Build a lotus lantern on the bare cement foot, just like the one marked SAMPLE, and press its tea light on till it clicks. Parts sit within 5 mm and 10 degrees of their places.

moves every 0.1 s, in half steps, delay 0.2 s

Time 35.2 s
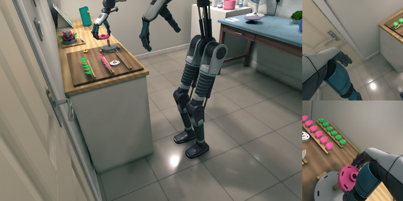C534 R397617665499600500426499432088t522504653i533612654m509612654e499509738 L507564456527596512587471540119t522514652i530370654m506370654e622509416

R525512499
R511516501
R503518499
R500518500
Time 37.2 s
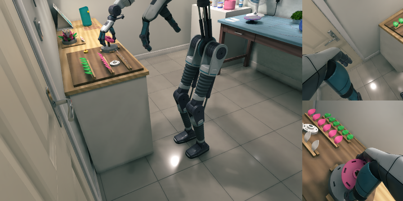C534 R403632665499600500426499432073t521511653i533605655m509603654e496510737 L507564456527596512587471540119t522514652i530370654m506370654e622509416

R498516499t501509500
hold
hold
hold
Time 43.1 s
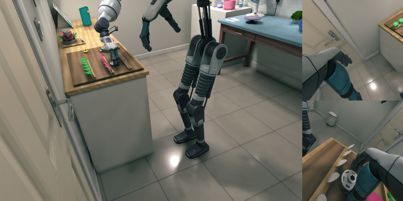C534 R425641585500600500538500408084t521506653i534610655m509610654e448532699 L507564455527596512587471540119t522514652i530370654m506370654e622509416

R502504501
hold
Rt500503500i500496500m500496500
Rt500504500i500495500m500495500
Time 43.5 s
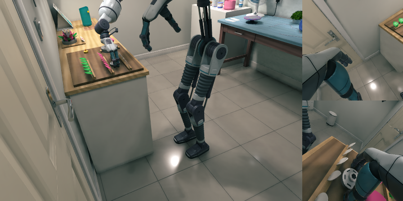C534 R425642586500600499538500408085t521505653i534610655m509610654e448532699 L507564455527596512587471540119t522514652i530370654m506370654e622509416

Ri500495500
Rt500505500i500495500m500495500
Ri500495500m500495500
Rt500505500i500495500m500495500
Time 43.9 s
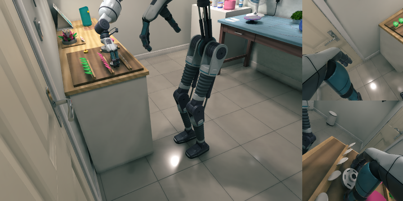C534 R425642586500600500538500408078t521507653i534604655m509606654e448532699 L507564456527596512587471540119t522514652i530370654m506370654e622509416

Rt500505500i500495500m500495500
Rt500505500i500495500m500495500
Rt500506500i500495500m500495500
Ri500495500m500495500
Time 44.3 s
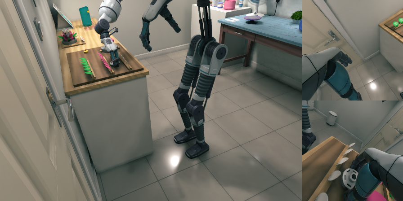C534 R425642586500600500538500408070t521510653i534599655m509600654e448532699 L507564455527596512587471540119t522514652i530370654m506370654e622509415

Rt500506500i500495500m500495500
Rt500501500i500501500m500499500
Rt501505500i500499500
Rt501509500i500497500m500498500
Rt501511500i499495500m500496499
hold
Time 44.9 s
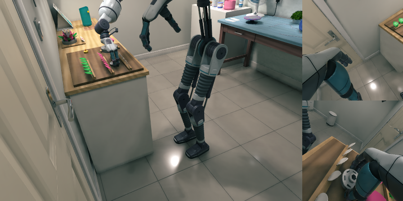C534 R425642586500600499538499408065t521512653i534598655m509597655e448532699 L507564456527596512587471540119t522514652i530370654m506370654e622509416

Rt501511499i499494499m500495499
hold
hold
hold
hold
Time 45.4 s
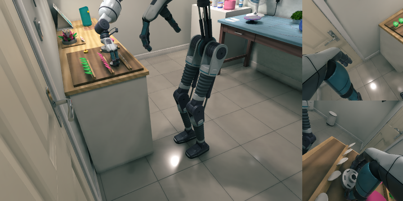C534 R425642586500600500538500408064t521513653i534597654m509596654e448532699 L507564455527596512587471540119t522514652i530370654m506370654e622509415

hold
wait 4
R500500500e496492498
R500492500
R498480499
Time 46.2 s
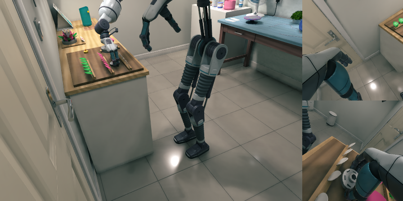C534 R425642586500600499538500408064t521513653i533597654m509596654e447531699 L507564456527596512587471540119t522514652i530370654m506370654e622509415

R498464499
R498446499
R496432500
R491420509501508498500
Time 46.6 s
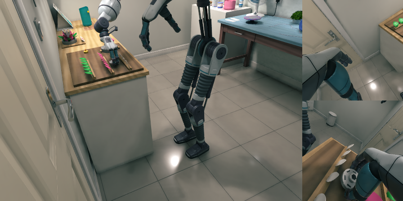C534 R425637585500600499538499408063t521513653i533597654m509596654e448528700 L506564455527596512587471540119t522514652i530370654m506370654e622509416

R489420523501516498500e526460537
R480432546500532500500t500511500i500494500m500495499
R470450566500546500500
R464472583498556499500
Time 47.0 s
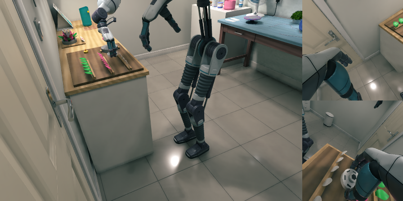C534 R423621588500600500531500405063t521513653i533597654m509596654e454521709 L506564455527596512587471540119t522514652i530370654m506370654e622509416

R460484590498562499500
R457496592500566500500
R457498592500566500500
R457500592500566500500
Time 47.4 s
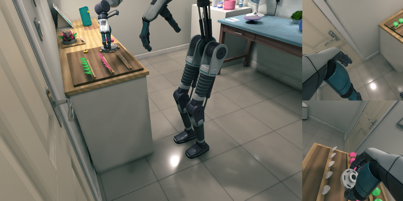C534 R415615606500600499489499401063t521513653i534597655m509596654e470516723 L507564456527596512587471540119t522514652i530370654m506370654e622509416

R457500592499566502500
R457500592501564503500
R459502593502564501500
R457500592502566501500
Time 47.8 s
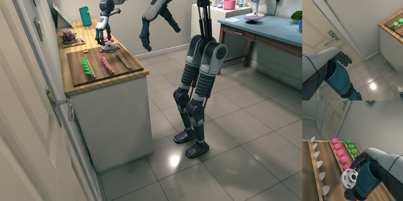C534 R406615625500600499445499417063t521513653i534597655m509596654e483513731 L507564455527596512587471540119t522514652i530370654m506370654e622509416

R455500592501566503500
R455500592501566503500
R457502592502566501500e522502511 Le500500500
R459504589502564501500
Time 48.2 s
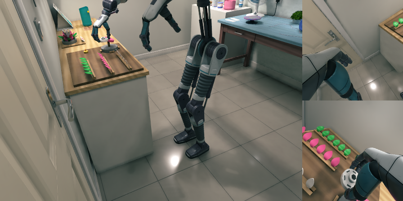C534 R397615644500600499413499451063t521513653i534597655m509596654e490511735 L507564456527596512587471540119t522514652i530370654m506370654e622509416

R459508583502560501500
R469512563502544501500
R480512541504528502500
R490512524504514500500t495510499i499493499
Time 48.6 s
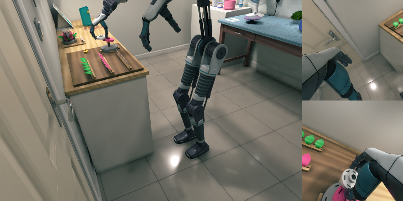C534 R389615661500600498400500492063t524513653i534597655m509596654e492512735 L507564455527596512587471540119t522514652i530370654m506370654e622509416

hold
Rt492509499
hold
hold
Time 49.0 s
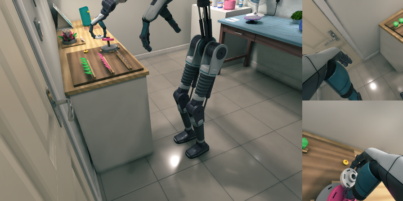C534 R387616664500600499400500502063t526514653i534598655m509596654e491512735 L507564455527596512587471540119t522514652i530370654m506370654e622509415

R502502505t491510499
R502494505
R501484507
R501474503t499510499
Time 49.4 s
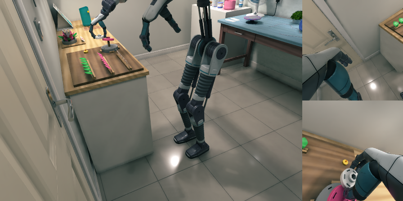C534 R387615665500600500400500502063t519514653i534597655m509596654e491512735 L506564455527596512587471540119t522514652i530370654m506370654e622509415

R503474499
R502482496t503510500i500495500
R499490497
hold
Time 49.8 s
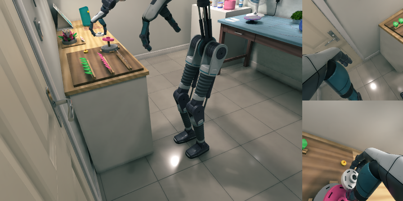C534 R387611665500600500400500501063t517513653i534596655m509596654e494511736 L507564456527596512587471540119t522514652i530370654m506370654e622509416

hold
hold
R495500488
R488500474
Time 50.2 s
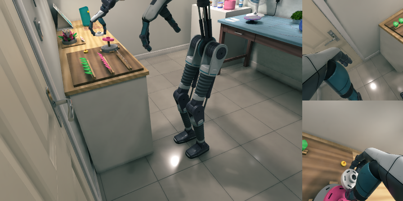C534 R387610665500600500400500501063t519513653i535596655m509596654e494511736 L506564456527596512587471540119t522514652i530370654m506370654e622509415

R478502454t502511500i499495499
R470506439
R465516430
R465528431502502501500
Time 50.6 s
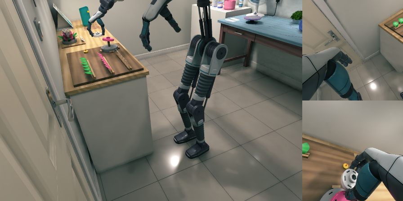C534 R383611657500600500400500501063t520513653i534597655m509596654e486512733 L507564456527596512587471540119t522514652i530370654m506370654e622509415

R467542435501504503500
R470550439501506503500
R476558448t502511499i499494499e436516453
R480560459500504500500
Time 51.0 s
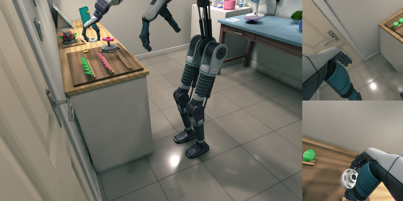C534 R376619643499600501400499504063t520513653i534597655m509596654e471516723 L507564456527596512587471540119t522514652i530370654m506370654e622509415

R487560476
R495564487
R499560497
R500552500
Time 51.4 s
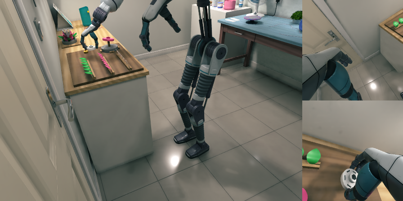C534 R373632637500600501400500506063t521513653i534597654m509596654e462520716 L506564455527596512587471540119t522514652i530370654m506370654e622509415

R502540501
R502530501
R500518500
R500510500
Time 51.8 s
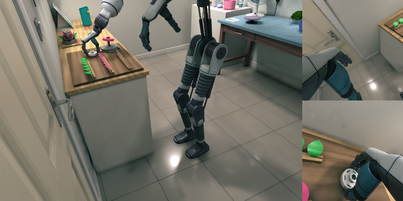C534 R373640637499600501400499506063t521513653i534597654m509596654e459524713 L507564456527596512587471540119t522514652i530370654m506370654e622509416

R500504500
hold
hold
Rt501505500i499497500m500498500
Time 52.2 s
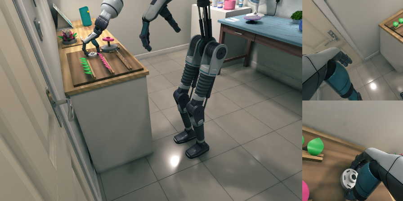C534 R373642637499600501400499506063t521513653i534597654m509596654e459524713 L507564455527596512587471540119t522514652i530370654m506370654e622509416

Rt500499500i500499500m500499500
Ri500501500m500501500
hold
Rt500499500i500501500m500502500
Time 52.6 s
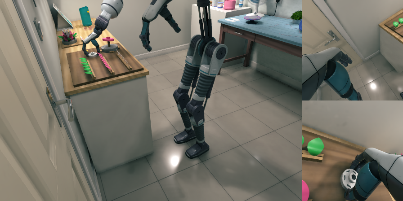C534 R373642637499600501400499506066t521511653i534597655m509596654e459524713 L507564455527596512587471540119t522514652i530370654m506370654e622509416

Ri500501500
Rt500495500i500506500m500505500
Rt500492500i500510500m500510500
hold
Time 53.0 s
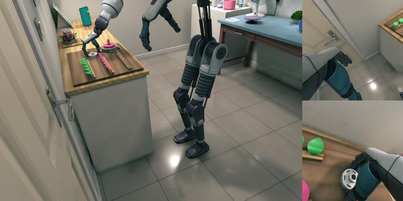C534 R373642637499600501400499506070t521510653i534600655m509599654e459524713 L507564456527596512587471540119t522514652i530370654m506370654e622509416

Rt500498500i499504500
Rt501502500
Rt501504500
R500496500
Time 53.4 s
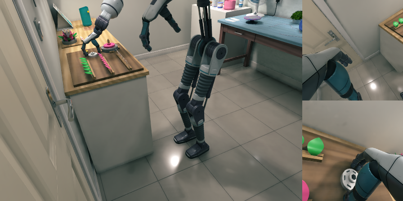C534 R373642637499600501400499506083t521505653i534608655m509608654e459524713 L507564456527596512587471540119t522514652i530370654m506370654e622509416

R500492500t500502500
R500490500
hold
hold
hold
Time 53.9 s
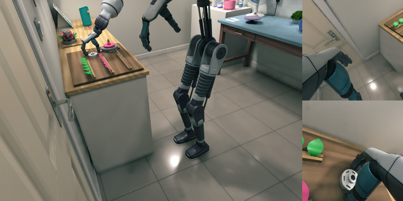C534 R373640637499600501400499505080t522507653i533608655m509608654e459524713 L507564456527596512587471540119t522514652i530370654m506370654e622509416

R500492500
R500482500t500499500i500502500m500502500
R501462503t500495500i500505500m500506500e508480511
R505446504t500492500i500508500m500509500
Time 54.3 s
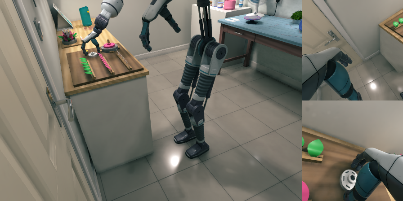C534 R373639637499600501400499505081t522507653i533608655m509608654e460523714 L506564456527596512587471540119t522514652i530370654m506370654e622509416

R507426508t500490500i500510500m500510500
R514416513500500500500t500490500i500509500m500510500
R523414522496498503500i500507500
R533424532490494506500i500503500
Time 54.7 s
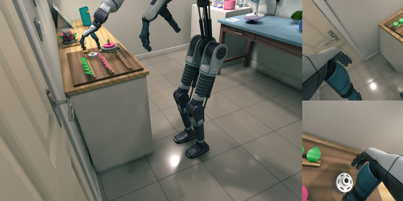C534 R374625639499600501400498506104t521496653i534620655m509620654e465518719 L506564455527596512587471540119t522514652i530370654m506370654e622509416

R545438549482490514500
R558452559476488517500
R565468567477490515500
R567482568481492511500e618482551
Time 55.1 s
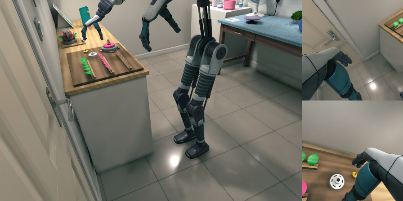C534 R383611647490599490400490500110t521493653i534623655m509623654e485513732 L506564455527596512587471540119t522514652i530370654m506370654e622509416

R566496566488494505500
R563504562
R558510559
R550512551498500499500
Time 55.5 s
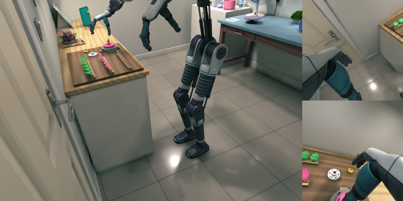C534 R396609660485597481401484497110t521493653i534623655m509623654e507509741 L507564456527596512587471540119t522514652i530370654m506370654e622509416

R536512535
R521510521
R507506508
hold
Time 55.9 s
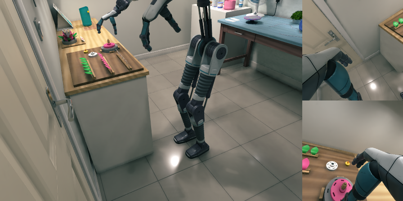C534 R405611668485597480401484497110t521493653i534623655m509623654e517507743 L507564456527596512587471540119t522514652i530370654m506370654e622509416

hold
hold
R486500487503496499500t500502500i500499500m500498500
R469500472506490496500t500506500i500495500m500494500
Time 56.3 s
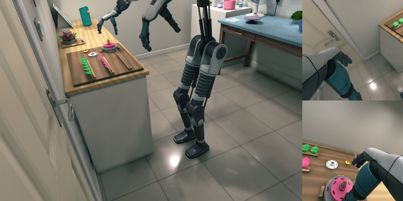C534 R405611668486597480401485497110t521493653i534623655m509623654e517507743 L506564455527596512587471540119t522514652i530370654m506370654e622509416

R444500446510482494500t500509500i500492500m500491500
R423502425515478492500t500510500i500491500m500490500
R409502409518474491500t500505500i500496500m500495500
R408502406518472491500t500504500i500496500m500496500
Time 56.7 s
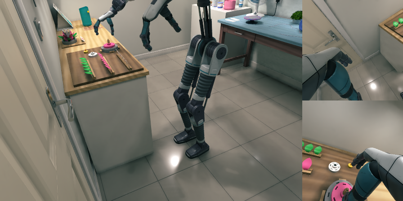C534 R395611659491598485402489485092t522502653i534615655m509614654e501508739 L507564456527596512587471540119t522514652i530370654m506370654e622509416

R413512413517472493500i500499500m500499500
R426530424516476495500t500506500i500498500m500497500
R448558448513484497500t500501500m500499500
R468578469507490499500t500502500m500498500e439526457
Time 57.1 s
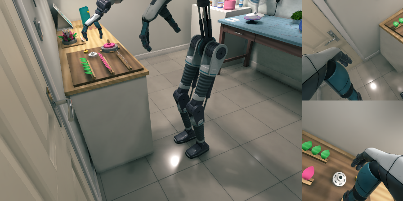C534 R377615641500600496406498466084t522507653i533612655m509611654e477515728 L506564455527596512587471540119t522514652i530370654m506370654e622509415

R487574489t500498500i500499500m501500500
R496552498
R503528504m500501500
R504510502
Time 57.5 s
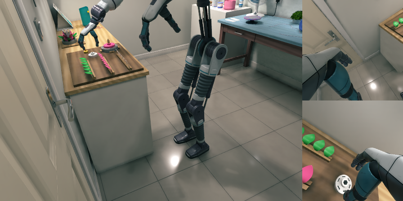C534 R373629637501600500408501461083t522507653i533611655m509610654e468520721 L506564455527596512587471540119t522514652i530370654m506370654e622509416

hold
R500500500
hold
hold
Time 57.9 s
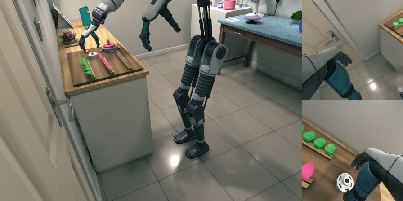C534 R373630637500600499408500462084t522506653i533611655m509610654e468521721 L507564455527596512587471540119t522514652i530370654m506370654e622509416

R499500502
hold
hold
hold
R498510499
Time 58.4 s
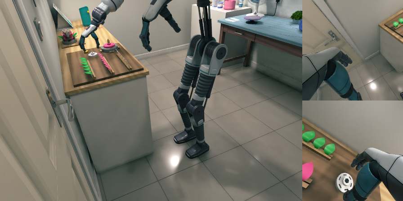C534 R373630638500600499408500462084t522506653i533611655m509610654e468521721 L507564456527596512587471540119t522514652i530370654m506370654e622509416

R498522499502500501500
R501536498
R502544496
R502544496
R499536497
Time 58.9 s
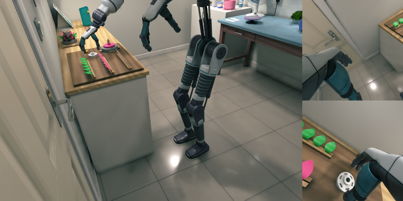C534 R373635637500600500408500462084t522506653i533611655m509610654e466523719 L507564455527596512587471540119t522514652i530370654m506370654e622509416

R498524499
R500514500
R502508501
hold
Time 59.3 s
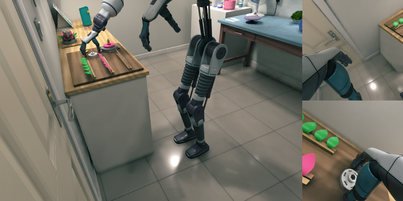C534 R373642637500600500408500462084t522506653i533611655m509610654e464525717 L506564456527596512587471540119t522514652i530370654m506370654e622509416

Rt500499500
Rt500501500i500499500m500498500
Rt500505500i500496500m500495500
hold
Ri500496500m500495500
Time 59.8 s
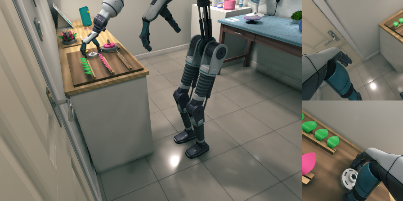C534 R373642637500600500408500462083t521507653i533610655m509610654e464525717 L507564455527596512587471540119t522514652i530370654m506370654e622509416

Rt500505500i500496500m500495500
Rt500505500i500496500m500495500
Ri500496500m500495500
Rt500505500i500495500m500495500
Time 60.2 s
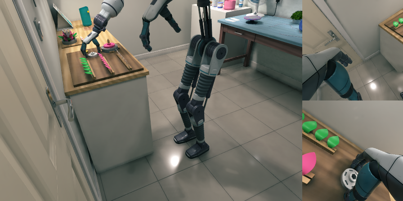C534 R373642637500600500408500462075t521509653i533605655m509604654e464525717 L507564455527596512587471540119t522514652i530370654m506370654e622509416

R499504502t500505500m500495500
Rt500505500i500495500m500495500
Rt500505500i500495500m500495500
Rt500501500i500495500m500501500
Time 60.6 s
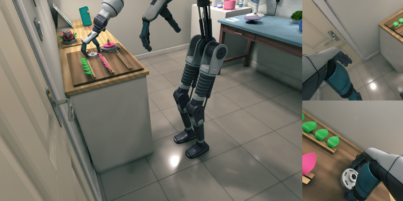C534 R373642637500600500408500462068t521512653i533602655m509598654e464525717 L507564455527596512587471540119t522514652i530370654m506370654e622509416

Ri500495500m500501500
Ri500495500
Rt501507500i500498500m500496500
Rt501514499i499495499m500493499
Rt501519499i499493499m500492498
Ri499492499
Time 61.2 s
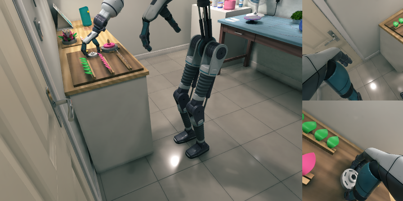C534 R373642637500600500408500462065t521512653i534598655m509596655e464525717 L507564455527596512587471540119t522514652i530370654m506370654e622509416

Rt501519498i500491499m500492498
hold
hold
hold
hold
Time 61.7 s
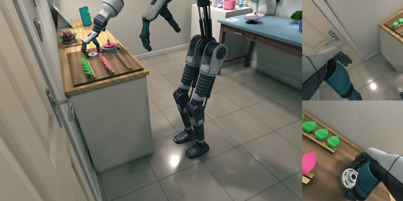C534 R373642637500600500408500462063t521514653i534597654m509596654e464525717 L507564456527596512587471540119t522514652i530370654m506370654e622509416

hold
R500498500
R500490500
R500470500
R500446500
R503422504
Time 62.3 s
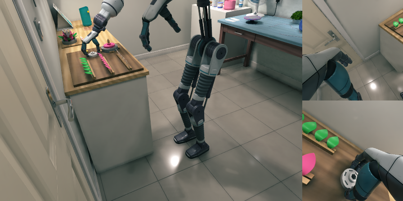C534 R373640637500600500408500462062t521514653i534597654m509596654e465524718 L506564455527596512587471540119t522514652i530370654m506370654e622509416

R505410512
R514416527
R523434545501498498500
R533460570
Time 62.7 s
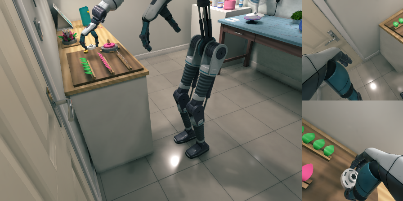C534 R374623639499600500408499462062t521514653i534597654m509596654e472518724 L507564455527596512587471540119t522514652i530370654m506370654e622509416

R539480584498498499500
R543494590498496499500
R541498585
R531500564
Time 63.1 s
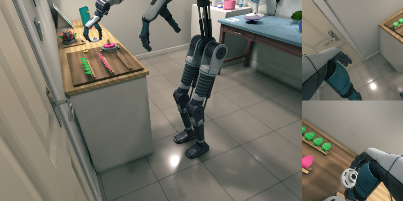C534 R382617655499600500408499460062t521514653i534597655m509596654e485512732 L507564456527596512587471540119t522514652i530370654m506370654e622509416

R520502541e532494516
R508502520
hold
hold
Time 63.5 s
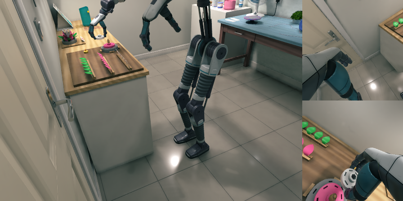C534 R387617665500600500409500459062t521514653i534597655m509596654e493510736 L507564456527595512587470540119t522514652i530370654m506370654e622510415

hold
hold
hold
R503500499
